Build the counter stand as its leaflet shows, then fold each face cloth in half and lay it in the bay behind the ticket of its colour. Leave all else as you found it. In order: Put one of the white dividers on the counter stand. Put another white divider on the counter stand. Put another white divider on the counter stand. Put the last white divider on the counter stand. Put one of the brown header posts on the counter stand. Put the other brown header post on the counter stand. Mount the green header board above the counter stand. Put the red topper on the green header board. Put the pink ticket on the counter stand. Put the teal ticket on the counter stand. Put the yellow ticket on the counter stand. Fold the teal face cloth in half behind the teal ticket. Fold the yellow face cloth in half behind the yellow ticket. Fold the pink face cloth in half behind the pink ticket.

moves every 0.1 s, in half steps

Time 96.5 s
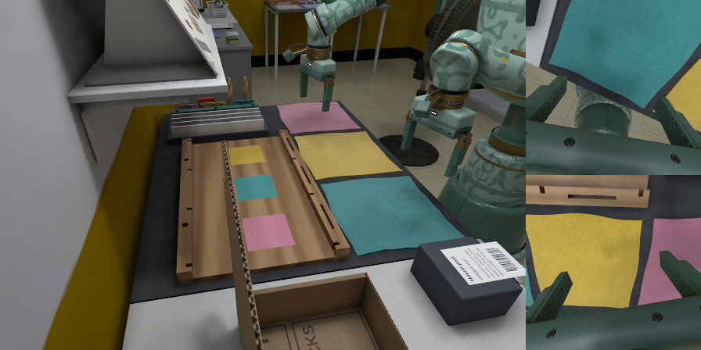C534 R539594478500600500458500591110e588525530 L590595398500600500458500591110e661552391

hold
L507498493500502500500
L515498482500504500500
R502498500 L527498470500506500500
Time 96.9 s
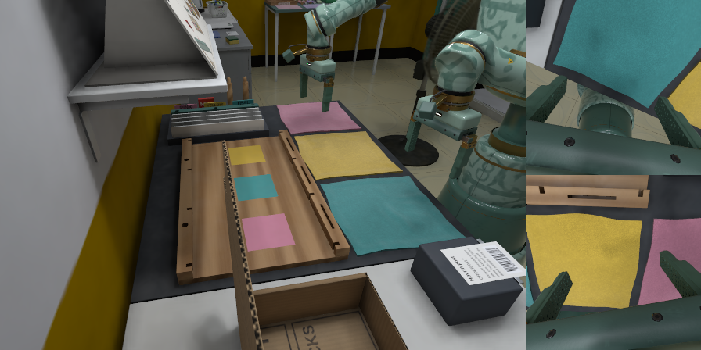C534 R539594478500600500458500591110e588525530 L592595395500600500460500592110e662552390

L539498459500510500500
L546496448500512500500
L549496443500512500500
L552496441500514498500
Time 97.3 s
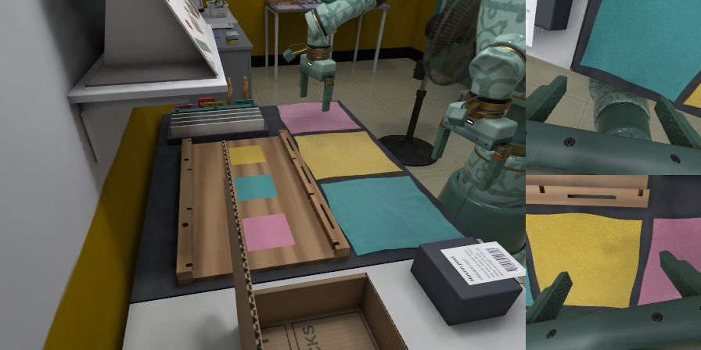C534 R539594478500600500458500591110e588525530 L602594384499600500469500595110e672556385

L554498441500514498500e544510466
L552498441500514500500e546506463
L552496441500514500500e546504465
L554496441500512498500e544502464
